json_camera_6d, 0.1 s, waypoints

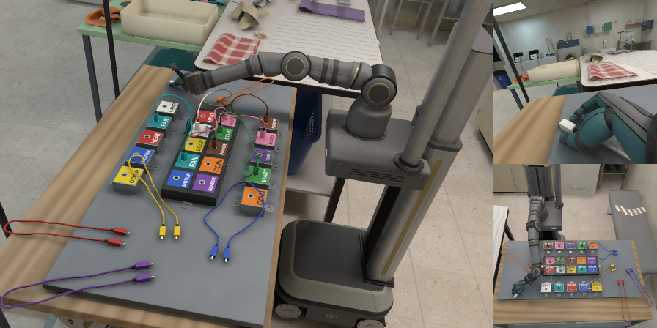R -262 -294 1503, -78 17 61, 44 -54 72, 13, tips 13 21 105, 13 57 106, 5 37 62. Base. Camera 780, 9 -77 -63
{"arm": {"position": [-0.262, -0.294, 1.503], "rotation": [-0.447, -0.825, -0.345, 0.441, -0.539, 0.717], "gripper": 0.013, "thumb": [0.013, 0.021, 0.105], "index": [0.013, 0.057, 0.106], "middle": [0.005, 0.037, 0.062]}, "base": [0.000, 0.000, 0.000]}

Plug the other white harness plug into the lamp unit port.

{"arm": {"position": [-0.262, -0.294, 1.503], "rotation": [-0.454, -0.821, -0.347, 0.434, -0.544, 0.718], "gripper": 0.000, "thumb": [0.012, 0.030, 0.105], "index": [0.013, 0.046, 0.106], "middle": [0.005, 0.037, 0.062]}, "base": [0.000, -0.001, 0.000]}
